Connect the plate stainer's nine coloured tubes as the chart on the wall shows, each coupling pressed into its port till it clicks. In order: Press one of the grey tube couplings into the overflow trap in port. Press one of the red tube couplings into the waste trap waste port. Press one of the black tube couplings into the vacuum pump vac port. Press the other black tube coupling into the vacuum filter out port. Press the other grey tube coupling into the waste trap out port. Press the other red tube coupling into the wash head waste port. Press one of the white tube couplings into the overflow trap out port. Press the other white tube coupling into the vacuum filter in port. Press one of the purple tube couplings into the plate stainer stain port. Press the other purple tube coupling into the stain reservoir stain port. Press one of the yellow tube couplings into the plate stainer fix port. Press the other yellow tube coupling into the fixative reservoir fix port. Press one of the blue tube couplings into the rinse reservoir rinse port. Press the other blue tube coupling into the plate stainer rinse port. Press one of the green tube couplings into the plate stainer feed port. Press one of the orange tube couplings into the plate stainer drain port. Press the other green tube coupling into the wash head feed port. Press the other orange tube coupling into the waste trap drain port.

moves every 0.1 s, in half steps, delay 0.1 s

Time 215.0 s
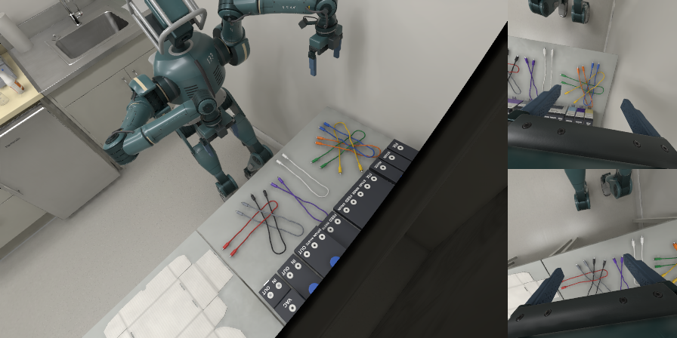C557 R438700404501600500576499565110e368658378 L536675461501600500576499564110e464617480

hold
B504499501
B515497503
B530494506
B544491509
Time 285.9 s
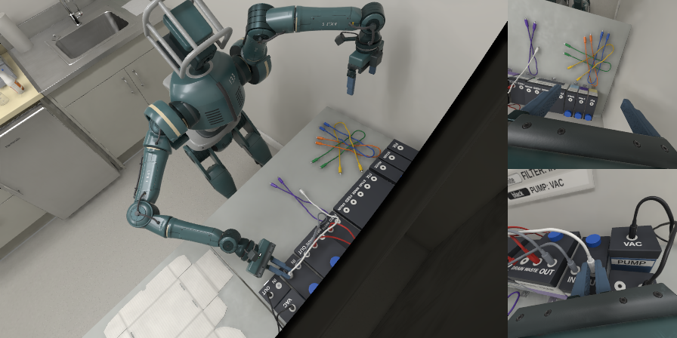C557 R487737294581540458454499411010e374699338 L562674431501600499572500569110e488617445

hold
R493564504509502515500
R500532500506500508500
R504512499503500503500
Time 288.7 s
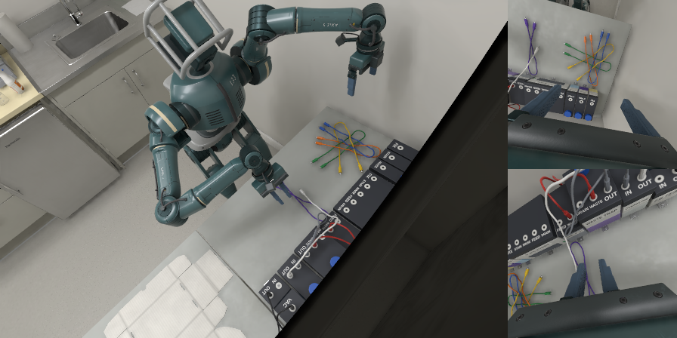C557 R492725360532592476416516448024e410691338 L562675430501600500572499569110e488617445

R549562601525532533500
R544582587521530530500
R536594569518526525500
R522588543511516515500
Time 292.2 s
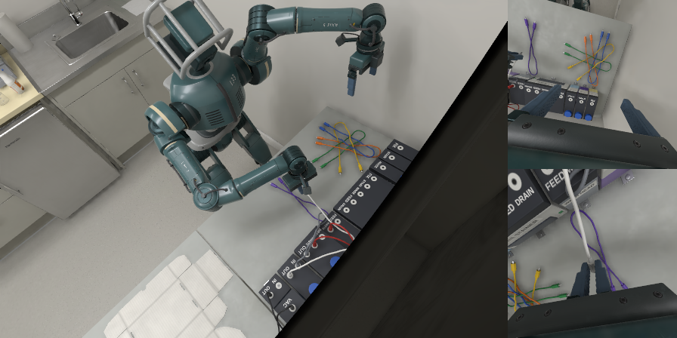C557 R506734366515599497413512452011e428694347 L562675430501600500572500569110e488617445

R507388423484496473500
R507388423482494473500
R507388421482494473500
R506390419482494473500
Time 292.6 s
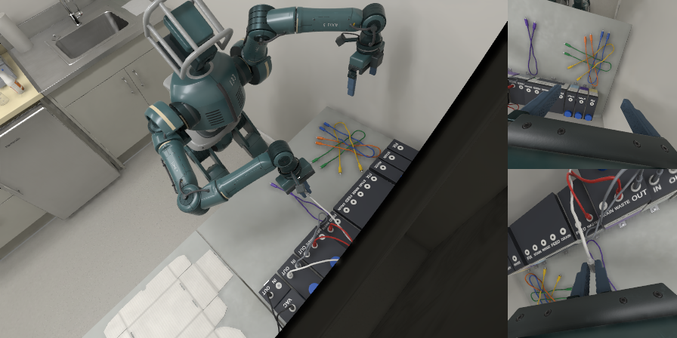C557 R508710350535593486419522447011e420684341 L562675430501600500572500569110e488617445

R504392417483496471500
R505390415481496470500
R503390414480494472500
R501392414478494472500
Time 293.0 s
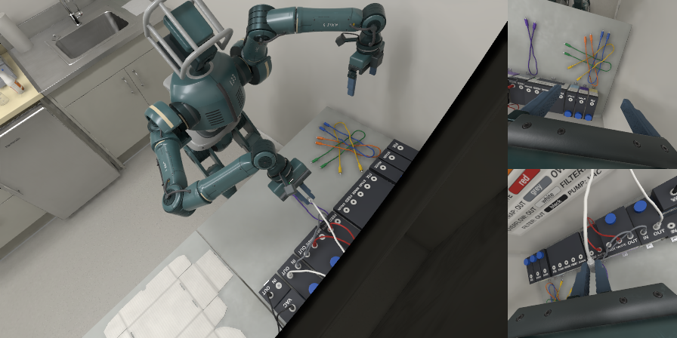C557 R509687333553581476426531440011e413676338 L562675430501600500572500569110e488617445

R502394410479494470500
R501396407477496469500
R497398406477496469500
R495400404475494469500
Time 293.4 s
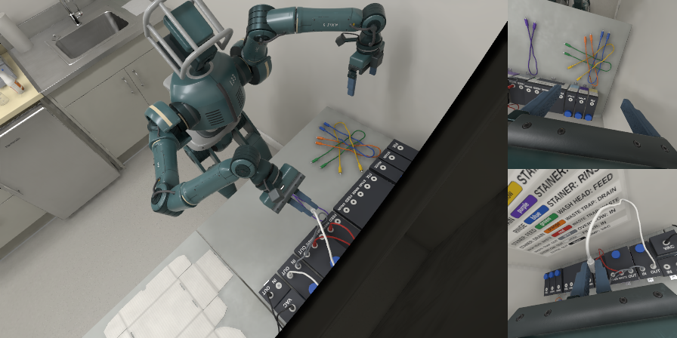C557 R508665314570563467436536432011e408671336 L562675430501600500572500569110e488617445

R492402401473494468500
R487408396469496467500
R480418392467496467500
R468442389465494468500
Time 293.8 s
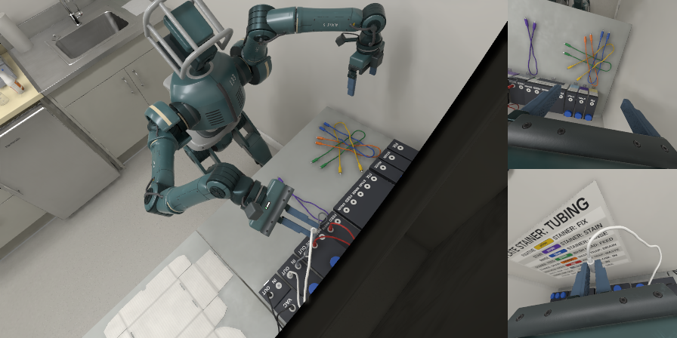C557 R506646292583538459447534422011e404670336 L562675430501600500572500569110e488617445

R457474392462494472500
R447526415464496481500
R440576444471498491500
R444608476480498499500
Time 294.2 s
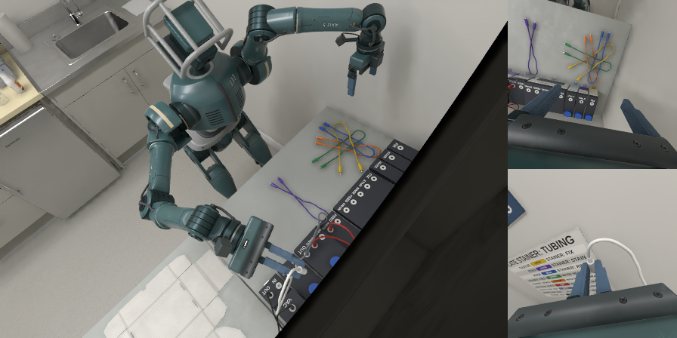C557 R495649274588515455453521414011e394680334 L562675430501600500572500569110e488617445

R449620498486498507500
R456626512491498510500
R460628521495498513500
R465630526499498514500
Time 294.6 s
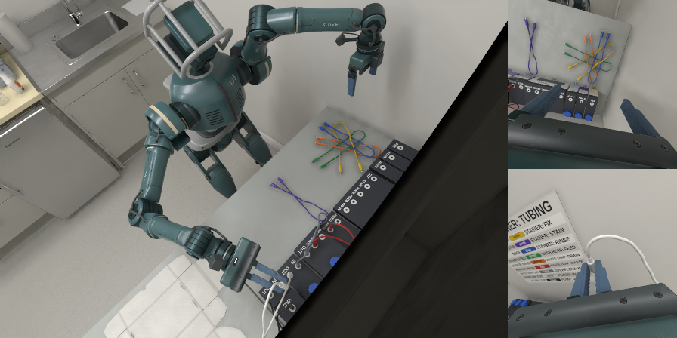C557 R485675275588517455453511413011e377692336 L562675430501600500572500569110e488617445

R466630529499498514500
R467630531500498515500
R469630533500500515500e454520519
R473630534500500515500
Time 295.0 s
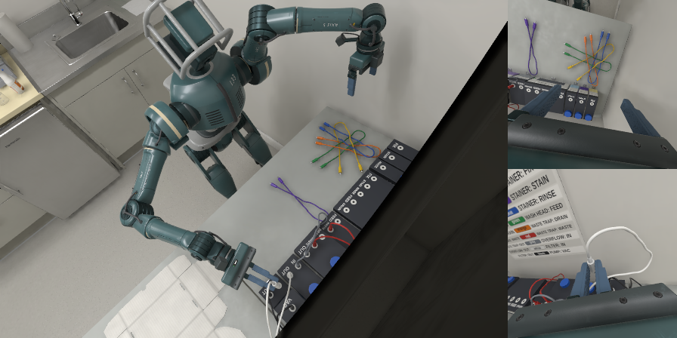C557 R479702281586525455452505412011e366698340 L562675430501600500572500569110e488617445

R477630535500498515500
R481632534502498517500
R484626531504498516500
R493604521505498512500
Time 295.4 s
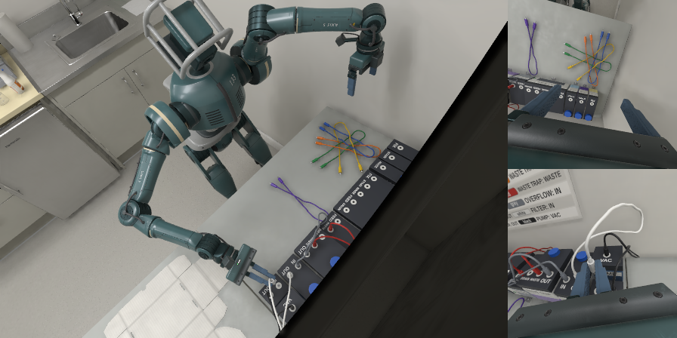C557 R474729288583535456453501412011e362705344 L562675430501600500572500569110e488617445

R501576511504500509500
R503542505
hold
hold
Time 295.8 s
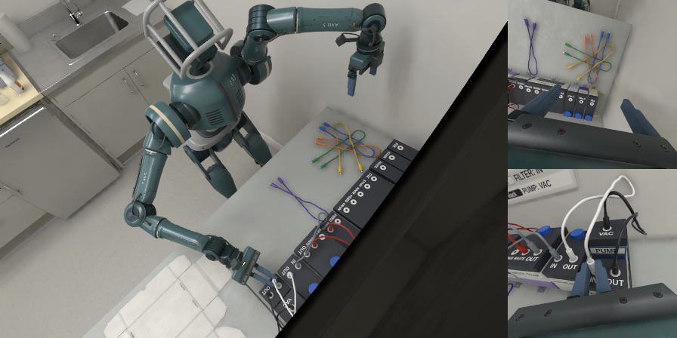C557 R474740289581539457453500412011e363709345 L562675430501600500572500569110e488617445

hold
hold
hold
hold
R510502494
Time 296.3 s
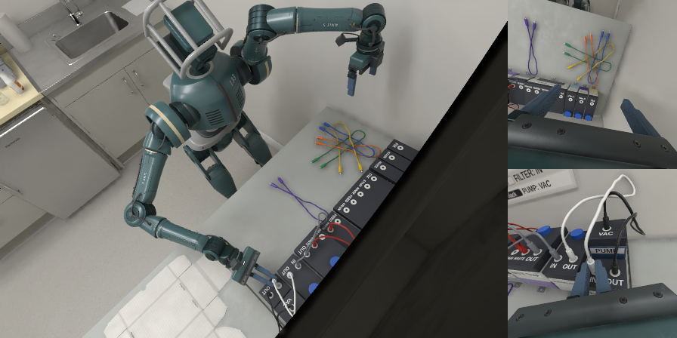C557 R474739289581539457453500412011e363709345 L562675430501600500572499569110e488617445

R517506490500500502500e519496490
R517508492
R508508494
R502510499
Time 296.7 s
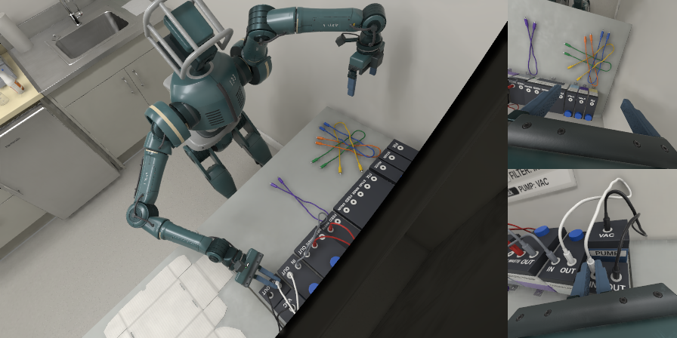C557 R477741288581540457453500412011e366709344 L562675430501600500572499569110e488617445

R500512500
R498522501501500502500
R497530503503500505500
R495540503504500507500
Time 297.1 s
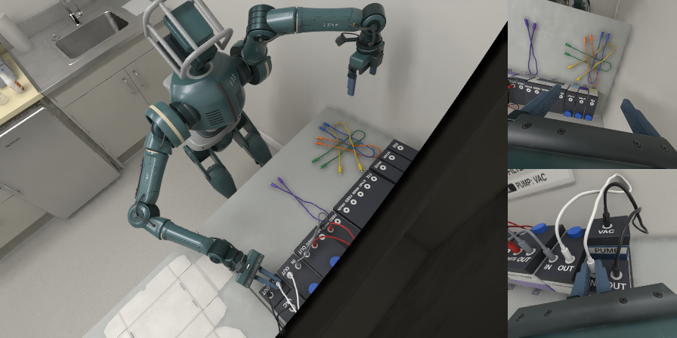C557 R477743288581540457453500412011e367710344 L562674431501600500572500569110e488617445

R493550504506500510500
R490562506507500512500
R490564506509500515500
R490566506
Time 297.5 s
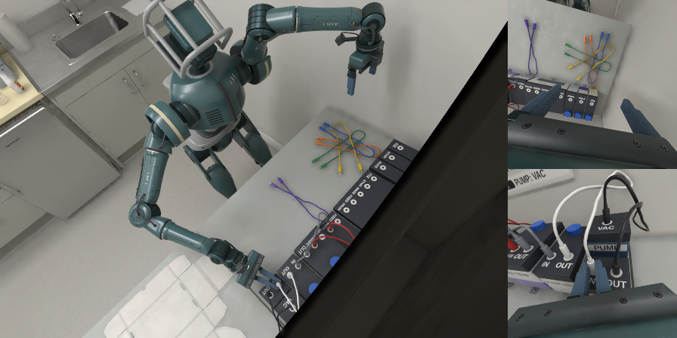C557 R477745288581539457453499412011e367710344 L562674431501600499572500569110e488617445

R490562506509500515500
R495542505506502510500
R500520502504502507500
R502506500503500505500
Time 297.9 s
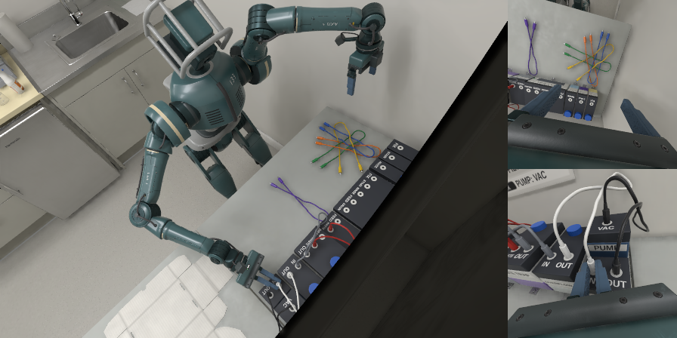C557 R477745288581539456453499412011e367711345 L562675431501600500572500569110e488618445

R502496499502500500500
R502494499
hold
hold
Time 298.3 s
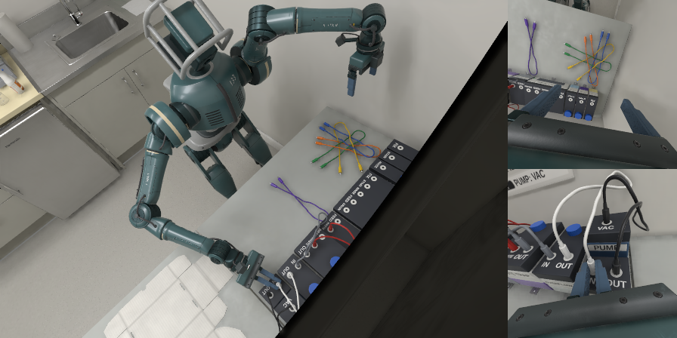C557 R477745288581540457453500412011e367711345 L562675430501600500572499569110e488618445

hold
R502496500500500500510
R500498500500500500506
R500502500
hold
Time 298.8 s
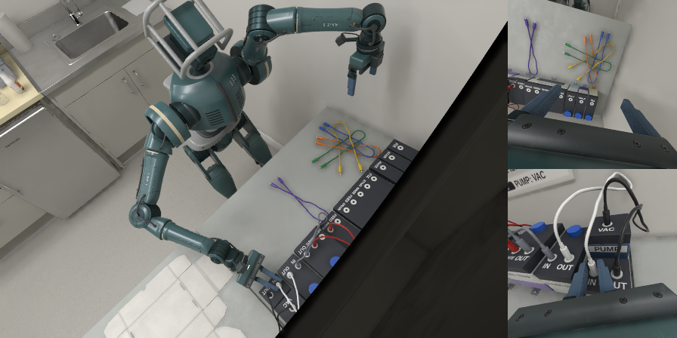C557 R477744288581540457453500412017e367711345 L562675430501600500572500569110e488617445

R500498500
R500494500500500500483
R500494500
hold
